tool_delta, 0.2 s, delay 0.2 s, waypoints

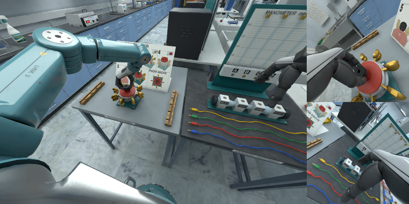R 354 219 251, 0 100 0, 34 0 94, 96, tips 15 -12 123, 21 106 124, 4 106 125. L -159 394 485, -1 100 0, 100 1 3, 28, tips 15 -26 124, 22 -70 126, 4 -68 125. Base. Camera 1367, 0 74 68, 100 0 0

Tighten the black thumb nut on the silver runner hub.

R501500501500500500500t500500500 L501499500500500559485t502484496i500510498m500503499 B500500500
